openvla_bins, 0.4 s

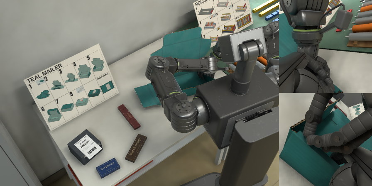R 370 -95 1844, 5 65 76, -94 30 -19, 26, tips 13 20 104, 18 58 105, 5 58 104, -11 58 102, -23 60 91. L 391 -90 1762, 22 66 72, -3 74 -67, 0, tips 16 -35 102, 17 -44 103, 4 -47 104, -11 -51 102, -24 -53 92. Base. Camera 1391, -5 -65 -76

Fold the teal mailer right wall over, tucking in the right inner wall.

128 128 128 128 128 128 84 128 128 128 128 128 128 128 129 128 128 128 128 128 128 128 128 129 129 128 128 128 0 128 129 128 128 128 128 128 128 128 128 128 128 128 128 128 128 128 128
